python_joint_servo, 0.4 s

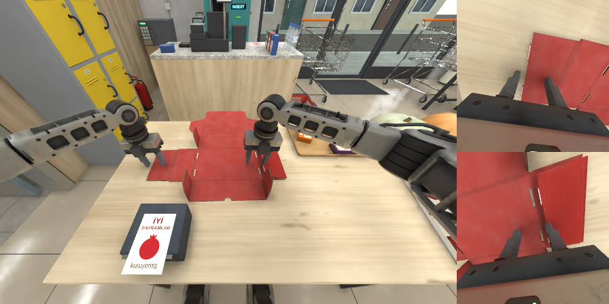R joints 72 28 -80 86 76 -87 56, 487 -100 28, 0 7 -100, 0 -100 -7, 50. L joints 68 50 -75 87 80 -84 35, 488 269 15, 0 -8 -100, 0 -100 8, 51. Torso joints 364. Base. Head 0 45. Camera 121 0 440, 71 0 -71, 0 -100 0
right.servo_j([1.264, 0.486, -1.393, 1.496, 1.334, -1.522, 0.986])
right.gripper.move(0.050)
left.servo_j([1.180, 0.870, -1.310, 1.517, 1.392, -1.465, 0.616])
left.gripper.move(0.051)
torso.move(0.364)
base.move(0.000, 0.000, 0.000)
head.move(-0.001, 0.787)

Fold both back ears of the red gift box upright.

right.servo_j([1.294, 0.610, -1.303, 1.519, 1.424, -1.553, 0.874])
right.gripper.move(0.110)
left.servo_j([1.177, 0.870, -1.310, 1.515, 1.395, -1.461, 0.613])
left.gripper.move(0.050)
